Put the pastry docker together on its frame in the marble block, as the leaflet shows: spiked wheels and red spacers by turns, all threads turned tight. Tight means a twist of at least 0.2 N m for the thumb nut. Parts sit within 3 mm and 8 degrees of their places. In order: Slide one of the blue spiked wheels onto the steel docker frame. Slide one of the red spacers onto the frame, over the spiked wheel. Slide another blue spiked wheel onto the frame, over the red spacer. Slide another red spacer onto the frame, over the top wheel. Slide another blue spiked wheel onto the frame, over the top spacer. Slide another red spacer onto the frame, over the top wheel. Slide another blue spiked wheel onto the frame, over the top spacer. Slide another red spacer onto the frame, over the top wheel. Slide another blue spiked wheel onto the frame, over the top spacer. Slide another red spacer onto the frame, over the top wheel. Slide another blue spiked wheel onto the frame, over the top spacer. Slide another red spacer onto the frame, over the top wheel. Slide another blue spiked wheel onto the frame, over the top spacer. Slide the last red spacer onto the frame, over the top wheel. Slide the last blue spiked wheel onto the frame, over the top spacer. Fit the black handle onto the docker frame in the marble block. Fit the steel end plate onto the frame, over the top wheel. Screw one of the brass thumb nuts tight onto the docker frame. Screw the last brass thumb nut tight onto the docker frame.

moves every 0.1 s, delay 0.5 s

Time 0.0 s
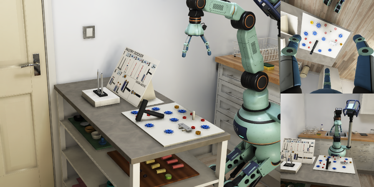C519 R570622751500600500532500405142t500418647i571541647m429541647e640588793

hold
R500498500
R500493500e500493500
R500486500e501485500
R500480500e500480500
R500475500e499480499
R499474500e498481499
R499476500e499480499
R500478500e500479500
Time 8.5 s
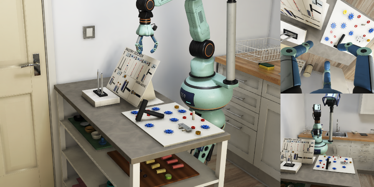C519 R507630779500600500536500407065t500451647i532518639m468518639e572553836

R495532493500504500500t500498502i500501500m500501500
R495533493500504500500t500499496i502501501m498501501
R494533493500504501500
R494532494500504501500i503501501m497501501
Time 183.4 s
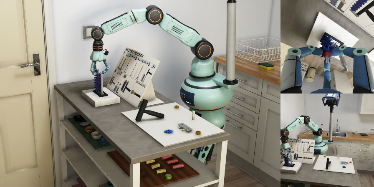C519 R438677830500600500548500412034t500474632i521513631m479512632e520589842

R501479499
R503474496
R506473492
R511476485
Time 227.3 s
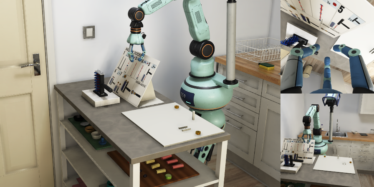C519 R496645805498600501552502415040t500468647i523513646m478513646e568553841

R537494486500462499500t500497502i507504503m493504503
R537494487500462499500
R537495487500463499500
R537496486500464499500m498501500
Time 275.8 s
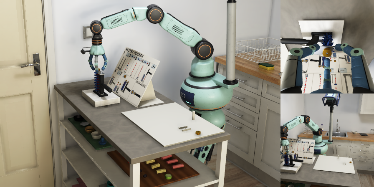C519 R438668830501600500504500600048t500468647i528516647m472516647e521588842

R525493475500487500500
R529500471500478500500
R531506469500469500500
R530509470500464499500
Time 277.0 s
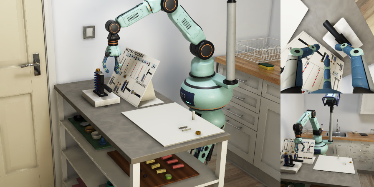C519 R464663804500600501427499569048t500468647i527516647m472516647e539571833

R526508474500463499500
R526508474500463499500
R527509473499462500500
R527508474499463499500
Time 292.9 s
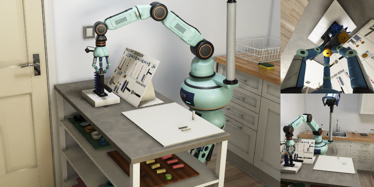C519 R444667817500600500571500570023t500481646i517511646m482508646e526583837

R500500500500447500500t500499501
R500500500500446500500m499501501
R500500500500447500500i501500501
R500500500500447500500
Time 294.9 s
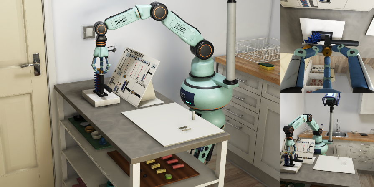C519 R444667817500600500514500401032t500476647i520512647m479512647e526583837

R500500500500451500500
R500500500500470500500
R500500500500490500500
hold
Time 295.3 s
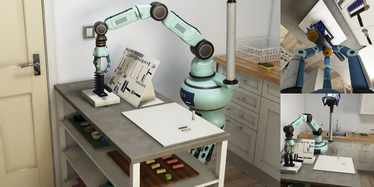C519 R444667817500600500581500442032t500476647i520512647m479512647e526583837

R500500500500500500500
hold
Rt500506500i495497500m505497500
R500500500500501500500
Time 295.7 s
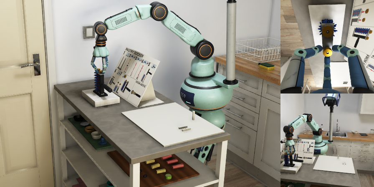C519 R444667817500600500600500496032t500476647i520512647m479512647e526583837

R500500500500502500500t500502499i498499499m502499499
R500500500500507500500t500504498i494497497m506497497
R500500500500516500500i494497497
R500500500500531500500
R500500500500545500500t500505498i492496496m506496497
R500500500500551500500t500506498i490496496m508495497
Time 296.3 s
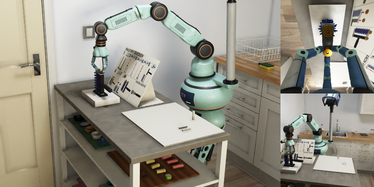C519 R444667817500600500600500495023t500481647i518510647m483510647e526583837

R500500500500552500500t500507497i489495495m509494496
R500500500500552500500t500508496i487495494m510494495
R500500499500553500500t500509496i486494493m511493494
R500500499500552500500m512493494
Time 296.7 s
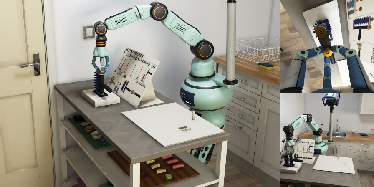C519 R444667817500600500592500461021t500482646i517509646m484509646e526583837

R500500499500553500500
R500500500500553500500
R500500500500553500500
R500500500500553500500
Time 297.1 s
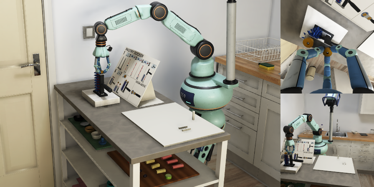C519 R444667818500600500537500407020t500482646i517509646m485508646e526583837

R500500499500552500500
R500500499500553500500
R500500499500553500500
R500500500500552500500
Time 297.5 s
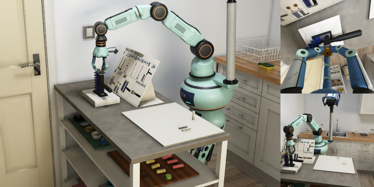C519 R444667817500600500458500409019t500482646i516508646m485508646e526583837

R501500500500553500500
R501500500500553500500
R500500500500552501500
R500500500500552501500
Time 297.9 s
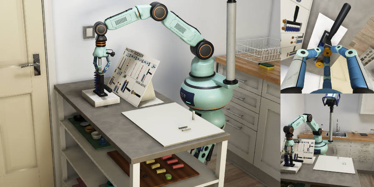C519 R444667817500600500406500467019t500482646i516509646m485508646e526583837

R500500499500552500500
R499500499500553500500
R499500500500552500500
R500500500500553500500
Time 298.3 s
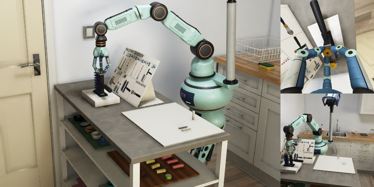C519 R444667817500600500411500545019t500483646i516509646m485508646e526583837

R500500500500553501500
R500500500500553501500
R500500500500553500500
R500500500500552500500
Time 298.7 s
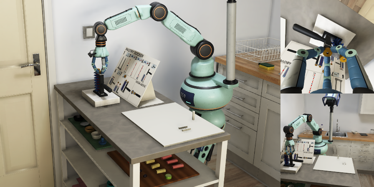C519 R444667817500600500470500595019t500483646i516509646m485508646e526583837

R500500500500548500500
R500500500500530500500
R500500500500511500500
hold
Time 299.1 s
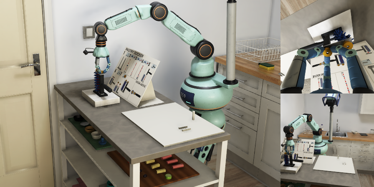C519 R444667817500600500548500588019t500483646i516509646m485508646e526583837

hold
R499499500500497500500t500505498i493497497m506497497
R499499500500491500500t500499500i499500500m501500500
R500499500500474500500t500498500i502501500m498501500
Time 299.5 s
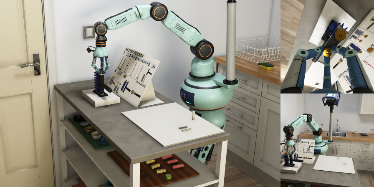C519 R444667817500600500588500548019t500483646i516509646m485508646e526583837

R500499500500456500500t500496500i503501500m498502500
R500500500500449500500
R500500500500447500500t500499500
R500500500500447500500
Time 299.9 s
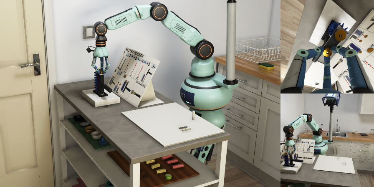C519 R444667817500600500586500551020t500482646i516509646m484508646e526583837

R500500500500446500500
R500500501500446500500
R500500500500447500500
R500500500500447500500t500499500m499500500
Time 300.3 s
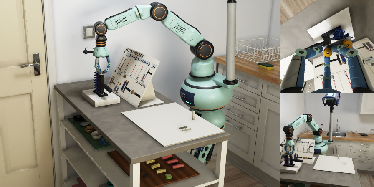C519 R444667817500600500538500593027t500479646i519511646m482510646e526583837

R500500500500446500500t500498500m499501500
R500500500500447500500m499501500
R500500500500447499500t500499501i501501500
R500500500500446499500t500499501
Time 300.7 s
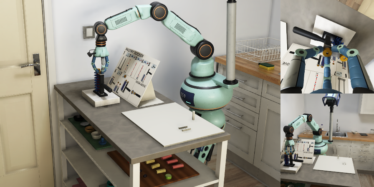C519 R444667817500600500458500591027t500479646i519511646m482511646e526583837

R500500500500447500500
R500500500500447500500m499500500
R500500500500447500500
R500500500500446500500
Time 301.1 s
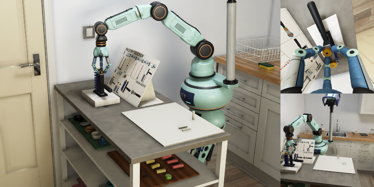C519 R444667817500600500405500532029t500478646i519511646m481511646e526583837

R500500500500447500500
R500500500500447499500
R500500500500446499500
R500500500500447500500
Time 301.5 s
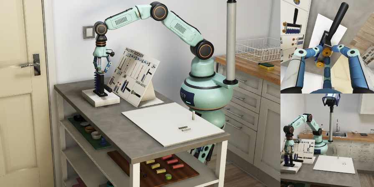C519 R444667817500600500412500453030t500477647i520512646m480511646e526583837

R500500500500447500500
R500500500500447500500
R500501500500446500500
R500500500500447500500
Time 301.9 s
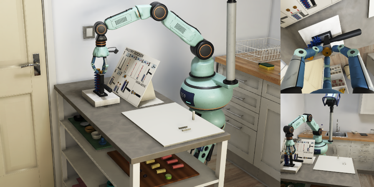C519 R444667817500600500474500404031t500477647i520512646m479511646e526583837

R500500500500446500500
R500500500500447500500
R500500500500450500500
R500500500500470500500
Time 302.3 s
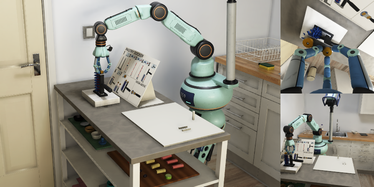C519 R444667817500600500552500414031t500477647i520512646m479511646e526583837

R500500500500489500500
hold
hold
Rt500505500i496498500m504498500
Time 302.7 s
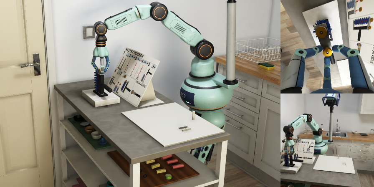C519 R444667817500600500598500478031t500477647i520512646m479511646e526583837

R500500500500502500500
R500500500500508500500t500505500m504498500
R500500500500516500500t500502499m502499499
R500500500500531500500t500504498i494497497m506497497
R500500500500545500500t500507497i491495496m509495496
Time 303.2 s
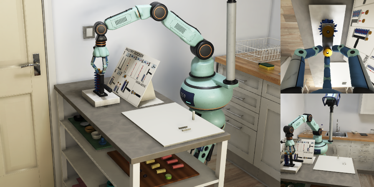C519 R444667817500600500600500497031t500477647i520512646m479511646e526583837

R500500500500551500500t500507497i490495495m508495496
R500500500500552500500t500508496i488494494m509495495
R500500500500553500500t500509496i487494494m510495495
R501500499500553500500m510495495
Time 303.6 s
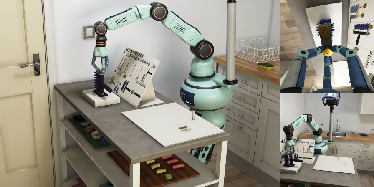C519 R444667817500600500597500478023t500481647i518510647m483510646e526583837

R501499499500552500500t500509496i487494494
R500499499500553500500
R500500500500553500500
R500500500500552500500
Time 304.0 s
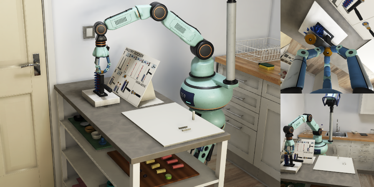C519 R444667818500600500554500416020t500483646i517509646m485508645e526583837

R500499500500553500500
R500500500500552500500
R500500499500552500500
R500500499500553500500
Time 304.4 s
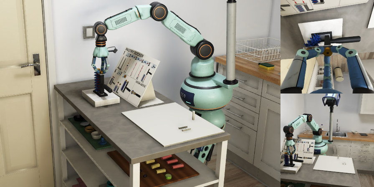C519 R444667817500600500477500403019t500483646i517509646m485508645e526583837

R500500500500553500500
R500500500500553500500
R500500500500552500500
R500500500500553500500i487492493
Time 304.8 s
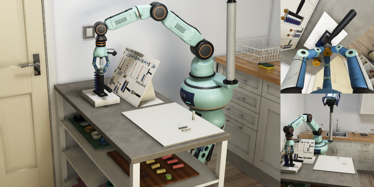C519 R444667817500600500414500449019t500483646i517509646m485508645e526583837

R500500500500553500500
R500500500501553500500
R500500500501553500500
R500500500500553501500
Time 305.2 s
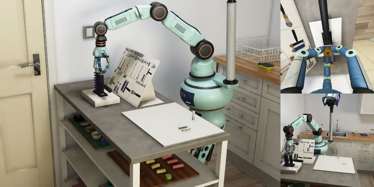C519 R444667817500600500403500526019t500483646i516509646m485508645e526583837

R500499500500552501500
R500499500500553500500
R499500500500553500500
R500500501500553500500
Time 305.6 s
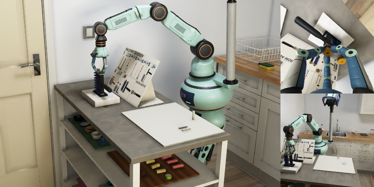C519 R444667817501600500452500588019t500483646i517509646m485508645e526583837

R500500501500552500500
R500499500500549500500
R499499500501531500500
R500500500501510500500
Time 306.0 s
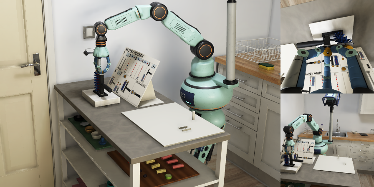C519 R444667817500600500530500596019t500483646i517509646m485508645e526583837

R500500500t500507497i489494495m508497497
Rt500505498i491495496m506498498
hold
hold
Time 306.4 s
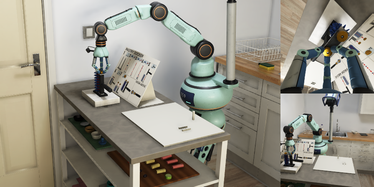C519 R444667817500600500586500551019t500483646i517509646m485508645e526583837

R500499501500498500500t500503499i495497498m504499499
R500499501500492500500t500501500i499500500m501500500
R500499500500473500500t500498500i502501500m498501500
R500499500500456500500t500497500i503501500m498502500
R500500500499448500500
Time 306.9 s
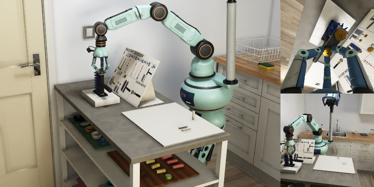C519 R444667817500600500588500548020t500483646i517509646m485509646e526583837

R500500500499447500500
R500500500500447500500t500498500m499501500
R500500500500446500500t500498500
R500500500500447500500m499501500
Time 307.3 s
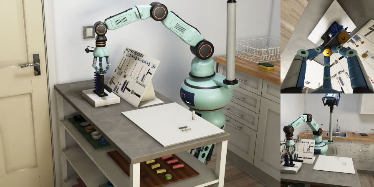C519 R444667817500600500570500571023t500481646i518511646m482509646e526583837

R500500500500447500500
R500500500500447500500t500499500m499501500
R500500500500446500500i501501500
R500500500500446500500
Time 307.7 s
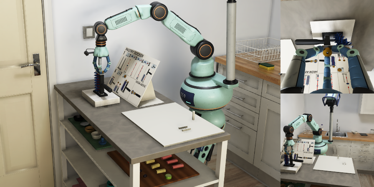C519 R444667817500600500497500600028t500479646i519511646m481511646e526583837

R500500500500447499500
R500500500500447499500
R499500500500447500500
R500500500500447500500
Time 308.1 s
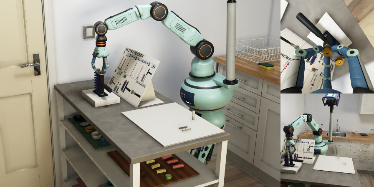C519 R444667817500600500426500567029t500477646i520511646m480512646e526583837

R500500500500446500500
R500500500500447500500
R500500500500447500500
R500500500500446500500
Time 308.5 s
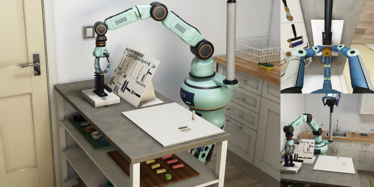C519 R444667817500600500400500492031t500477646i520512646m480512646e526583837

R500500500500447500500
R500500500500447500500
R500500500500446500500
R500500500500447500500
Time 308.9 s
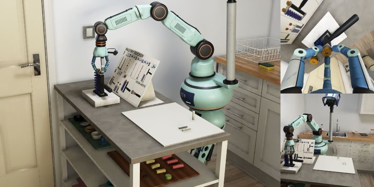C519 R444667817500600500437500422031t500477646i520512646m480512646e526583837

R500500500500447500500
R500500500500447500500
R500500500500446500500
R500500500500447500500
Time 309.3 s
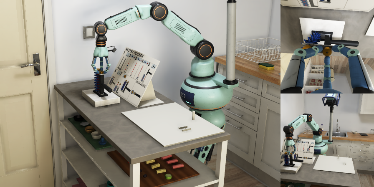C519 R444667817500600500514500401031t500477646i520512646m480512646e526583837

R500500500500450500500
R500500500500470500500
R500500500500489500500
hold
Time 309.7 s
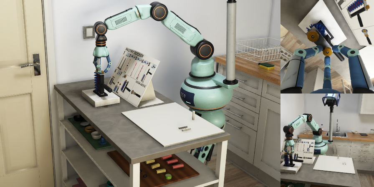C519 R444667817500600500582500442031t500477646i520512646m480512646e526583837

hold
R500500500500501500500t500504500i496498500m504498500
R500500500500502500500
R500500500500508500500t500504500i496498500m504498500
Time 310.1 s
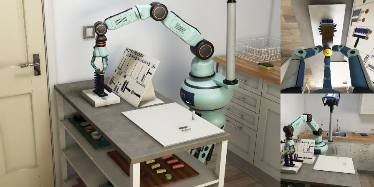C519 R444667817500600500600500496031t500477646i520512646m480512646e526583837

R500500500500516500500i498499499m502499499
R500500500500531500500t500504498i494496497m505496497
R500500500500545500500t500508496i489494494m510493494
R500500500500551500500t500510495i487493493m512493494
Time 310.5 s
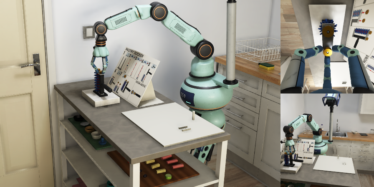C519 R444667817500600500600500496028t500478646i519511646m481511646e526583837

R500500500501553500500t500509496i487494494m511494495
R500500499501553500500m510494495
R500500499500553500500
R501500500500553500500
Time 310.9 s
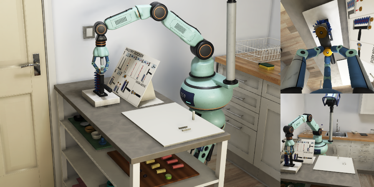C519 R444667817500600500592500461022t500481646i517509646m484509645e526583837

R501500500500553500500
R500500499500553500500
R500500499500553500500
R500500500500553500500
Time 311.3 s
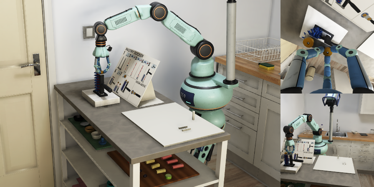C519 R444667817500600500537500407020t500482646i517509646m486509645e526583837

R500500500500554500500
R500500500500553500500
R500500499500552500500
R500500499500553500500
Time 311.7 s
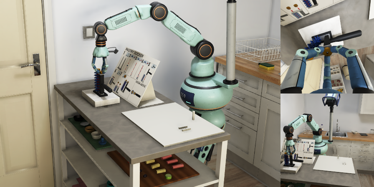C519 R444667817500600500459500409020t500482646i516508646m485508645e526583837

R500500500500552500500
R500500500500554500500
R500500500500554500500
R500500499500552500500
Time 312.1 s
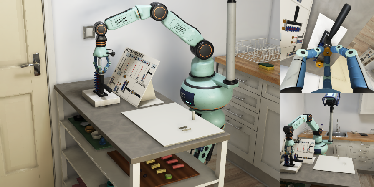C519 R444667817500600500406500467020t500482646i516509646m485508645e526583837

R500500500501552500500
R500500500501553500500
R500500500500553501500
R500500500500553501500
